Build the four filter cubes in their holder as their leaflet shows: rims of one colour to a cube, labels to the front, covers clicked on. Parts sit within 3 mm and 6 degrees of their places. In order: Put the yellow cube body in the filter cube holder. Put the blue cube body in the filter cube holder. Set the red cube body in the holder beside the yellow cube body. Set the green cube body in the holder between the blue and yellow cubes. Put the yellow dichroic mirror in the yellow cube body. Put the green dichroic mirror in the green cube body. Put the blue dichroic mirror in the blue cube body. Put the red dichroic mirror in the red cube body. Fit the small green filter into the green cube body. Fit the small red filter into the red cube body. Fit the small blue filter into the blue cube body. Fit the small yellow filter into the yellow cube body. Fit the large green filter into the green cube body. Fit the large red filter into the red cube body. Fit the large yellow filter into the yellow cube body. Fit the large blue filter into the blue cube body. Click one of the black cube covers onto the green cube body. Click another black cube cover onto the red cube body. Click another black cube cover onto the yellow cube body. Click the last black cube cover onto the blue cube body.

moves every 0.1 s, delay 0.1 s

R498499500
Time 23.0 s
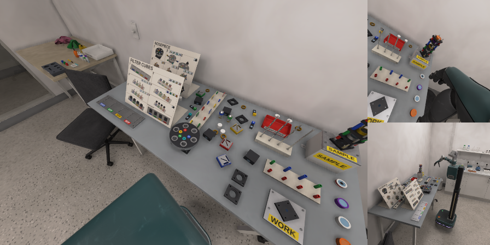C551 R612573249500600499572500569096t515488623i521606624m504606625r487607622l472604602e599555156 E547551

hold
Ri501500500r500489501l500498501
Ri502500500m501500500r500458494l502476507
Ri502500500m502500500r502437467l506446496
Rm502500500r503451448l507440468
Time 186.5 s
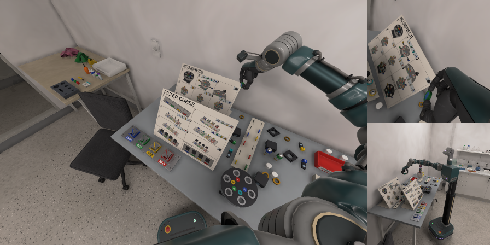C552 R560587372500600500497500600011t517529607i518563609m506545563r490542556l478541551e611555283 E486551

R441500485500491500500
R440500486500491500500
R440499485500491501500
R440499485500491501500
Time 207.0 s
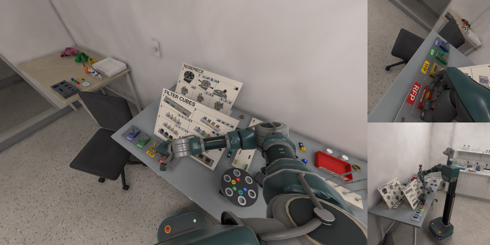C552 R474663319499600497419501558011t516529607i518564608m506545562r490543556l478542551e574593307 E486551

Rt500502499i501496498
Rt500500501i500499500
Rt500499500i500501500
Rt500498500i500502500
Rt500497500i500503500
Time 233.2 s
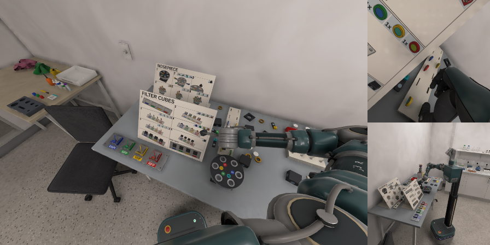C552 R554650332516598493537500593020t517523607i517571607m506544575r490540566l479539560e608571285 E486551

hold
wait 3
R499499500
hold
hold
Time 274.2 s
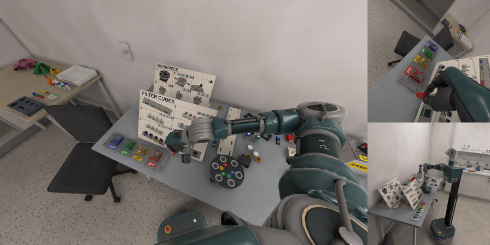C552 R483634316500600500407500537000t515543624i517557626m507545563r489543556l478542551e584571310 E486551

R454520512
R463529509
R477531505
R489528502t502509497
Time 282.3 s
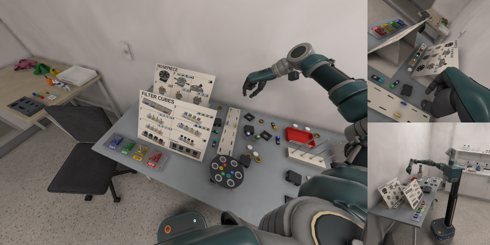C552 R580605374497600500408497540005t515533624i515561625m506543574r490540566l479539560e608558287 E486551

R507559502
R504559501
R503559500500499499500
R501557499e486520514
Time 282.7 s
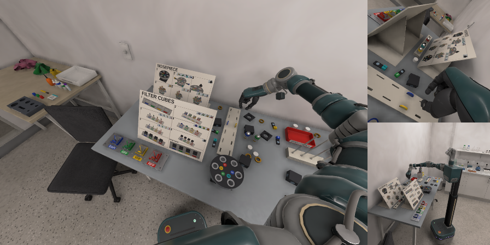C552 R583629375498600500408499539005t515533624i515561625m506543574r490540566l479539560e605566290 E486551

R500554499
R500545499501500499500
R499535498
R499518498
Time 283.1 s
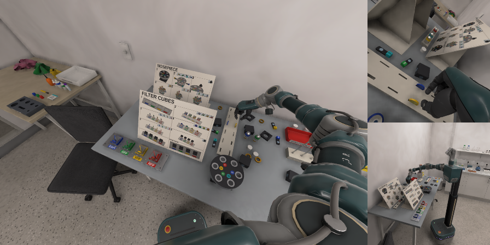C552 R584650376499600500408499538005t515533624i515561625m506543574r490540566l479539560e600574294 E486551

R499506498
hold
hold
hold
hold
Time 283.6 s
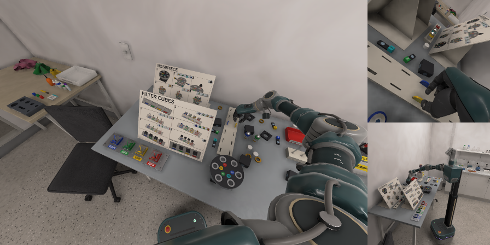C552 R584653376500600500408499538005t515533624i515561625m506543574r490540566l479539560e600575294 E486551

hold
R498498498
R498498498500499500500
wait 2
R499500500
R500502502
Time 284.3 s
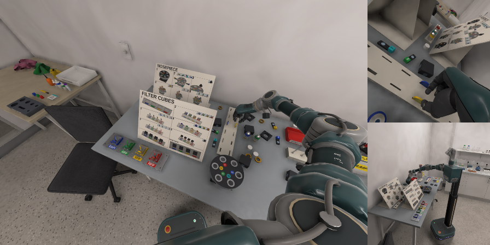C552 R584653376499600500407499537005t515533624i515561625m506543574r490540566l479539560e599575295 E486551

R500506502
R499509501
R499512499
R499512499
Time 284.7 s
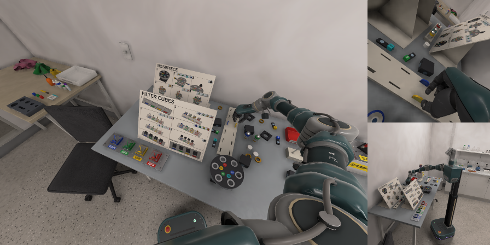C552 R584656377499600500407499537005t515533624i515561625m506543574r490540566l479539560e596577297 E486551

R499511498
R499508498
R499504498
hold
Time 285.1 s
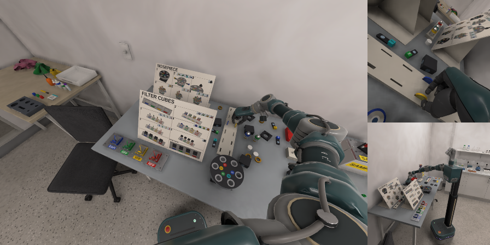C552 R584660377499600500407499537005t515533624i515561625m506543574r490540566l479539560e594580298 E486551

hold
Rt500503500i500497500
Rt500505500i500495500
Rt500505500i501495500
Rt500505500i501495500
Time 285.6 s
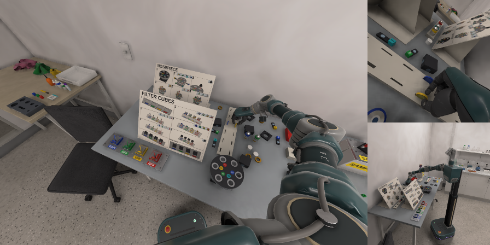C552 R584660377499600500407499537000t515536625i516558626m506543574r490540566l479539560e594580298 E486551

Rt500505500i501495500
Rt500505500i500495500
Rt500504498i500496498
Rt501508496i501491496m500500497r500500498l500500498
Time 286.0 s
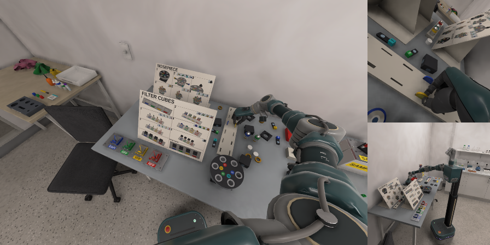C552 R584660377499600500407499537000t515539625i516555627m506543574r490540566l479539560e594580298 E486551

Rt501509496i501492496r500500497l501500497
Rt501511496i501495497m500500497r500500497
Rm500500497r500500497l501501497
Rt501509497i501493497m500500497r500500497
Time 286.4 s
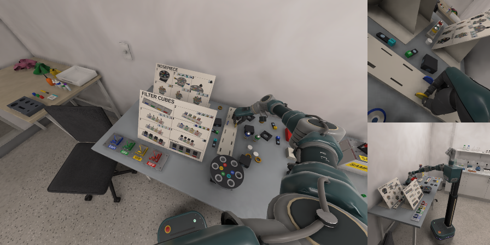C552 R584660377499600500407499537000t515540624i516554625m506543571r490540563l479539557e594580298 E486551

hold
Rt501507498m500500497r500500497l500500498
R499494498
R499485498m500500497r500501497l500500498
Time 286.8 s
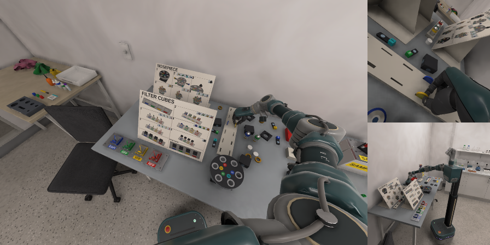C552 R584660377499600500407499537000t515540624i516554625m506543567r490540559l479540554e595580298 E486551

R499471498
R498459497m500501497l500501498e515477491
R497450492e520472487
R494446484r499501499
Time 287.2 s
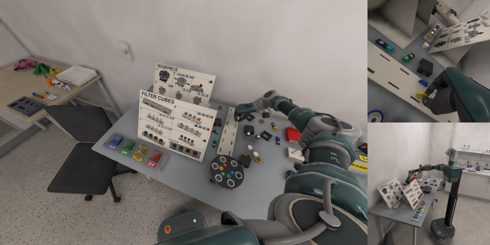C552 R584648376500600501407500537000t515540624i516554625m506544564r490541557l478541552e601571293 E486551

R490450472500500500500
R486459460
R482472451m500501499r500502499l500501500
R479485446
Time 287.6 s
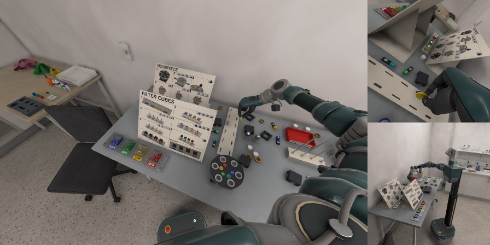C552 R580630364500600501407500538000t515540624i516554625m506545563r490542556l478541551e613561278 E486551

R476495444
R474499444
R470500446
R466499449
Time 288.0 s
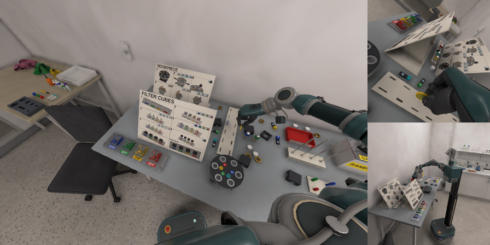C552 R571628343500600501407500538000t515540624i516554625m506546562r490543556l478542551e619553263 E486551

R461499453500500500500
R456499456
R452499462
R448500467
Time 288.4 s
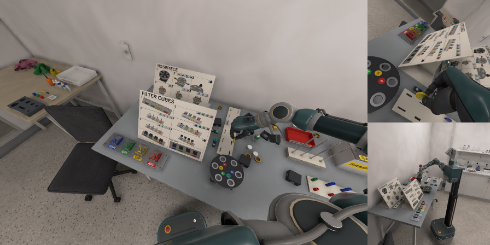C551 R555628325500600501407500538000t515540624i516554625m506546562r490543556l478542551e620549257 E486551

R445500473
R441499478
R439499484
R438499489
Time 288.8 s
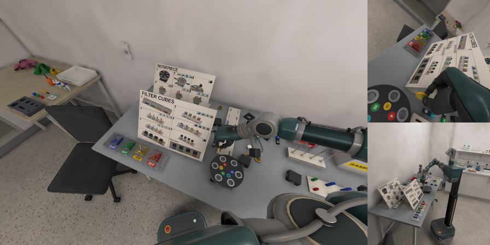C551 R533628315500600500407500537000t515540624i516554625m506546562r490543556l478542551e618555266 E486551

R438499494e480529549
R438499498
R438499502
R438500504
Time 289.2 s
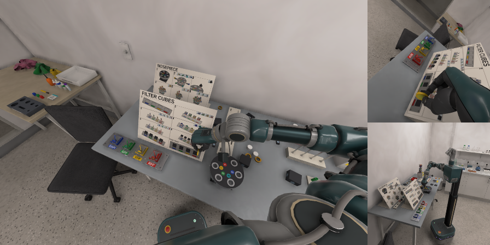C552 R509628313500600500407500537000t515540624i516554625m506546562r490543556l478542551e607568287 E486551

R438499506
R439499508
R440499511e447518540
R441499513e446513535
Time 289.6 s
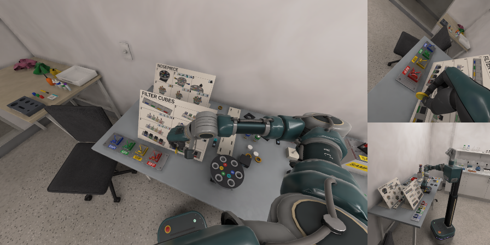C552 R483628317500600499407501537000t515540624i516554625m506546562r490543556l478542551e587578306 E486551

R441499515e445511530
R441500516e445510525
R443506517e446510519
R446515516e449512513
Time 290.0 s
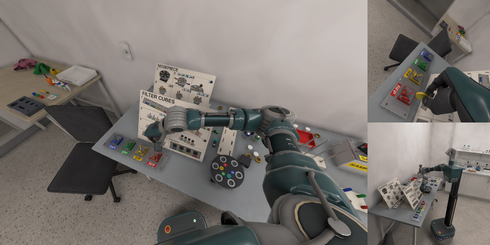C552 R462628323501600499407501537000t515540624i516554625m506546562r490543556l478542551e564583317 E486551

R454527513e456516506
R465538510e467520499
R478543506e479522494
R490540502e489519493
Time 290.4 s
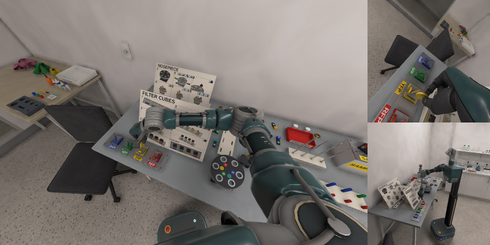C552 R446640328501600499407501537000t515540624i516554625m506546562r490543556l478542551e549589317 E486551

R497527500
R500513499
hold
hold
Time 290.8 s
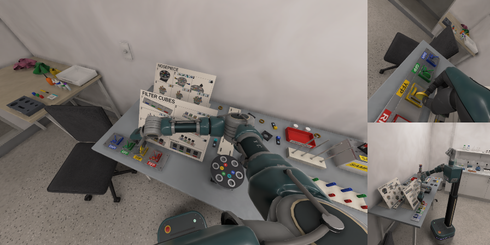C552 R444649329500600500407500537000t515540624i516554625m506546562r490543556l478542551e548593316 E486551

hold
hold
hold
R499500499
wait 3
R501502499501502503500
R503504499502504506500
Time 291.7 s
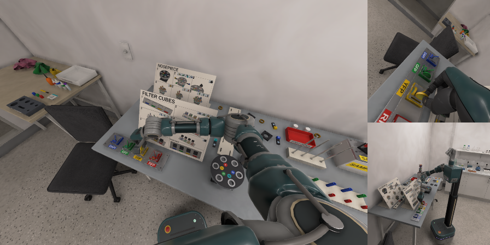C552 R444649329499600500407499538000t515540624i516554625m506546562r490543556l478542551e549593316 E486551

R504506499502505506500
R502506499502504505500
R500508499
R499509499
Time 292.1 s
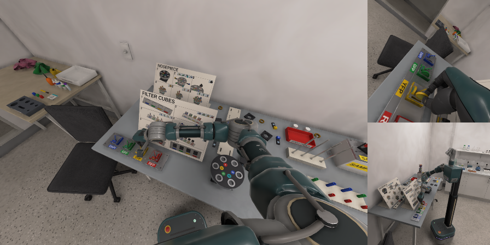C552 R445652330492600503410492543000t515540624i516554625m506546562r490543556l478542551e552598313 E486551

R499508499i502491497
R499506499
R500504499
hold
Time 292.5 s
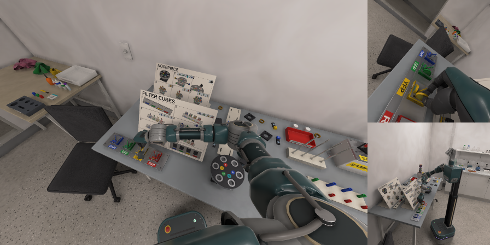C552 R445655330492600503410492543000t515540624i517554625m506546562r490543556l478542551e552599312 E486551

R500502499
R499502499
hold
hold
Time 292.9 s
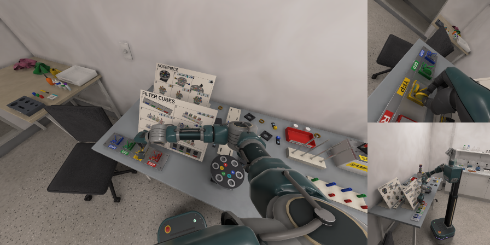C552 R445655330492600503410491543000t515540624i517554625m506546562r490543556l478542551e552599312 E486551

hold
R500498498
R500495498
R499492499t503507498
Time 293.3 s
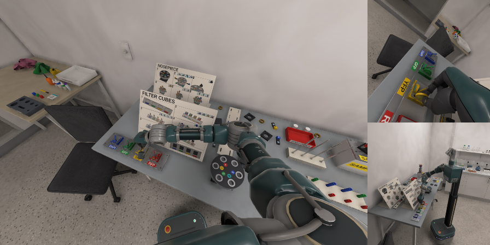C552 R445654329492600503410492543000t515540624i517554625m506546562r490543556l478542551e552599312 E486551

R499490499
R499489499
R500491498
R499494498
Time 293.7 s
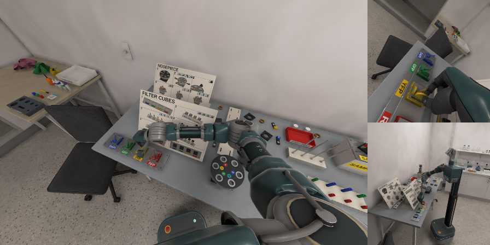C552 R445650330492600503410491543000t516539624i517554625m506546562r490543556l478542551e552597313 E486551

hold
hold
hold
R500503500500504501500
R500505500501508501500
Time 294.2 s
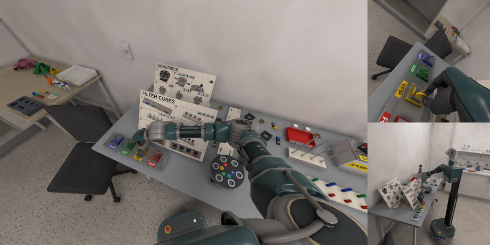C552 R445650329492600503410491543000t516539624i517554625m506546562r490543556l478542551e553598313 E486551

R500508499501507501500
R499508498
R500508499
R500505499
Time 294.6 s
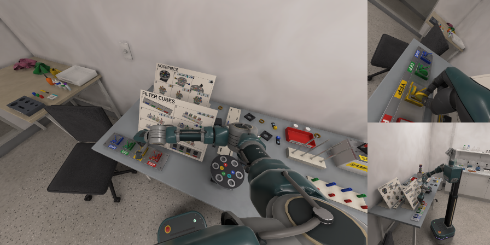C552 R445653330491600504414490549000t516539624i517554625m506546562r490543556l478542551e552601310 E486551

R499503499
R499503499
R499503498
hold
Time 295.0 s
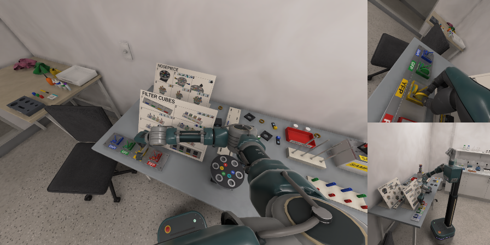C552 R445655330491599504414490549000t516539624i517554625m506545562r490543556l478542551e552602310 E486551

R500501498
hold
hold
hold
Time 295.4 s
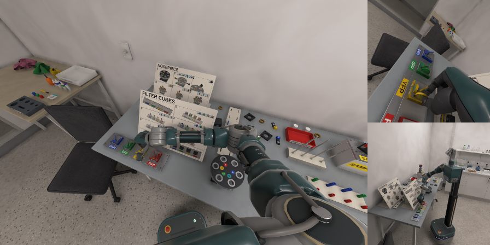C552 R445655330491599504414490549000t516539624i517554625m506546562r490543556l478542551e552602310 E486551

R499502499
R499504499
R499505499
R500504499
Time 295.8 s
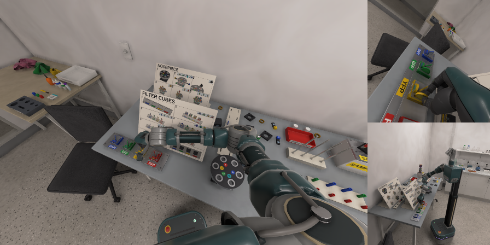C552 R445656330491599504414490549000t516539624i517554625m506545562r490543556l478542551e552602309 E486551

hold
hold
R499500499
hold
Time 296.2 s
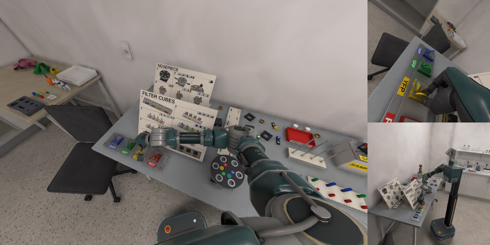C552 R445657330491599504414490549000t516539624i517554625m506545562r490543556l478542551e552603309 E486551

hold
Rt501504499i500496499
R501499498t500501500i500500501
Rt500499500i500501500
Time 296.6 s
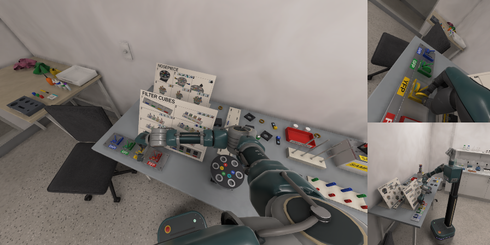C552 R445657330491599504414490549000t516539624i517554626m506545562r490543556l478542551e552603309 E486551

R501500498t500498500i500501499
Rt500497500i500501499
R500499498t500497500i500502499
R500491498t500496500i499504500m500499504r500498504l501498502e501492505
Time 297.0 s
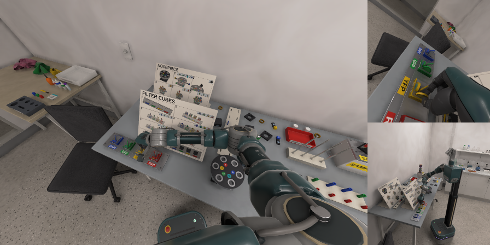C552 R446657329491599504414490549000t515537624i517557626m506545562r490543556l478542551e553603309 E486551

R500481499i499505500m500500505l500499503e502488507
R500467499m500497506r500498507l501498505
R502458499499499499500t500499500i499501500m500499506r500500504l500499504
R506449497t500499500m500501504r500500504
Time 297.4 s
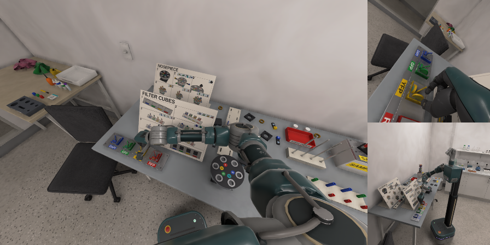C552 R446648329491599504414490549004t515533624i516562626m506543568r490541562l478540555e554597312 E486551

R512445497m500501504l500500502
R522448493500499499500i500499500r500500502e521471509
R532454492l501500502
R543467489499499499500m500500501r500499501
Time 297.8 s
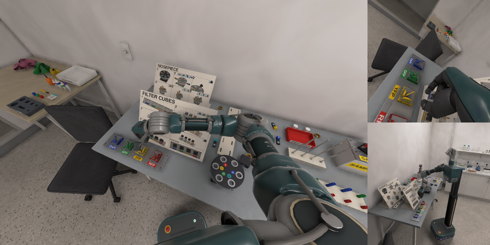C552 R453628328492600504413491548005t515533624i515561626m506544573r490541565l478540558e562587316 E486551

R550479488499499499500r500499501
R555491487
R556497487499499499500
R556501487499499499500
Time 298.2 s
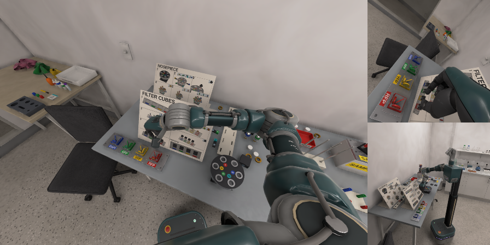C552 R473620323492600504412492547005t515533624i516561626m507544574r490540566l479540559e583581308 E486551

R556501488500498499500
R557500489500498498500
R557500490
R557500492499499499500
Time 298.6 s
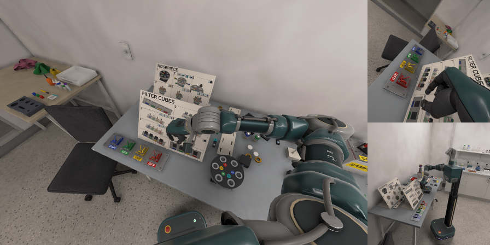C552 R495620319494600503411493545005t515533624i516561626m507544574r490540566l479540559e603572292 E486551

R558501493499499499500
R558500495
R558500496499499499500
R557500499499499499500
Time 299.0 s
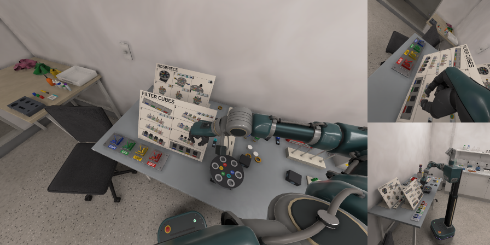C551 R518620317494600502411494545005t515533624i516561626m507544574r490540566l479540559e617558270 E486551

R557500501
R557500504500499498500e508477459
R557500508500498498500
R555500513
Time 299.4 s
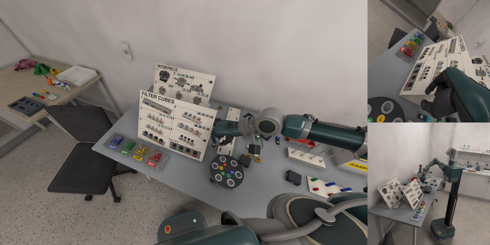C551 R542620318496600502410495544005t515533624i516561626m507544574r490540566l479540559e621548253 E486551

R554500518499498499500
R549500526
R544499533
R537500541500499499500
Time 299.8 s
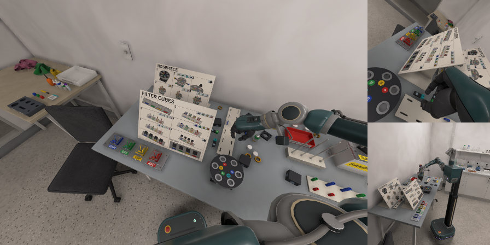C551 R563620327496600501410496542005t515533624i516561626m507544574r490540566l479540559e621547252 E486551

R530499547
R520500552500499498500
R511500555499499498500
R503500557
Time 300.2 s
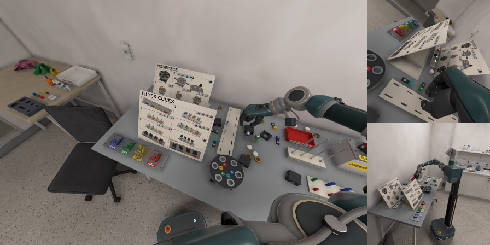C551 R574621346497600501409497541005t515533624i516561626m507544574r490540566l479540559e618555266 E486551

R497501557500499499500
R494509554
R493519550500499498500e470519549
R494533541
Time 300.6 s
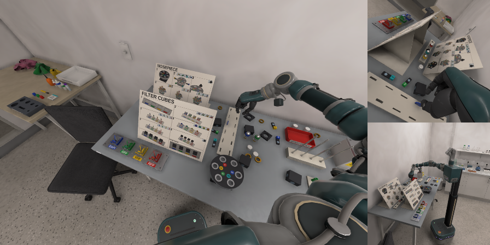C552 R574623369498600500408498540005t515533624i516561626m507544574r490540566l479540559e608564286 E486551

R495543532501499498500
R497551520
R498551512501499499500
R498544504
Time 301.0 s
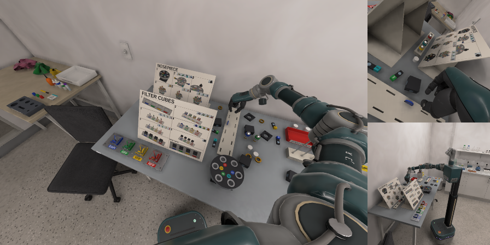C552 R573640381499600500408499539005t515533624i516561626m507544574r490540566l479540559e597573297 E486551

R498534500
R499518498
R499506498
hold
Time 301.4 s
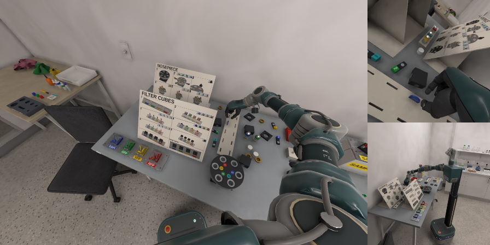C552 R573652382499600500408499538005t515533624i516561626m507544574r490540566l479540559e594578299 E486551

R499499498500500499500
hold
R499499499
hold
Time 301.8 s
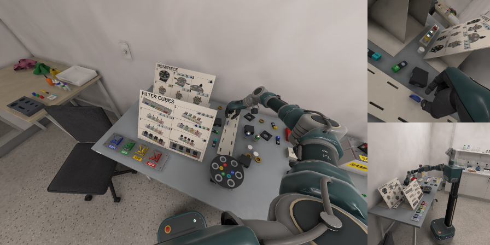C552 R573652383500600500408500538005t515533624i516561626m507544574r490540566l479540559e594578300 E486551

hold
R498505497
R498511496
R498516496
